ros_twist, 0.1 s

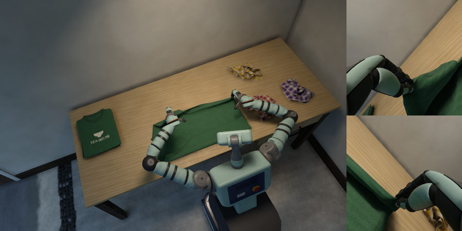R 664 -270 854, 37 0 -93, 93 0 37, 0, tips 12 31 105, 18 42 106, 4 41 106. L 669 224 931, 30 0 -95, -95 7 -30, 0, tips 12 -30 105, 18 -41 105, 3 -40 106. Base. Camera -201 394 2394, 50 -11 -86, -36 -93 -9

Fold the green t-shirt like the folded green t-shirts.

right_twist: {linear: {x: 0.072, y: -0.003, z: 0.003}, angular: {x: 0.00, y: 0.00, z: 0.00}}
right_gripper: {position: 0.000}
right_thumb: {thumb_x: 0.000, thumb_y: 0.000, thumb_z: 0.000}
right_index: {index_x: 0.000, index_y: 0.000, index_z: 0.000}
right_middle: {middle_x: 0.000, middle_y: 0.000, middle_z: 0.000}
left_twist: {linear: {x: 0.073, y: -0.005, z: -0.001}, angular: {x: 0.00, y: 0.00, z: 0.00}}
left_gripper: {position: 0.000}
left_thumb: {thumb_x: 0.000, thumb_y: 0.000, thumb_z: 0.000}
left_index: {index_x: 0.000, index_y: 0.000, index_z: 0.000}
left_middle: {middle_x: 0.000, middle_y: 0.000, middle_z: 0.000}
cmd_vel: {linear: {x: -0.070, y: 0.000}, angular: {z: 0.00}}
